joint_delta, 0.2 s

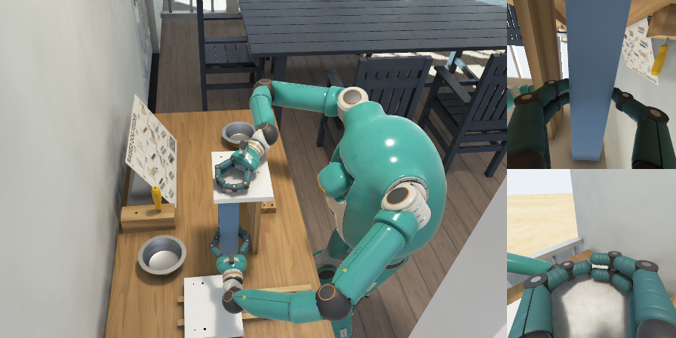R joints 82 50 -61 121 -156 44 -26, 513 75 382, 65 73 -21, 75 -66 3, 0, tips 0 -9 130, 12 6 130, -12 6 130. L joints 65 54 -80 71 9 63 -32, 498 83 172, -2 -100 1, 100 -2 -2, 53, tips 0 34 145, 12 -35 146, -12 -36 146. Torso joints 476. Base. Camera 576 954 1283, -12 -72 -68, -99 13 4

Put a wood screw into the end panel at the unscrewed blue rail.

R500498500498499500500500t500502499i500497498m500499499 L500500500499500500501485t500460484i500532490m500534488 B500500500
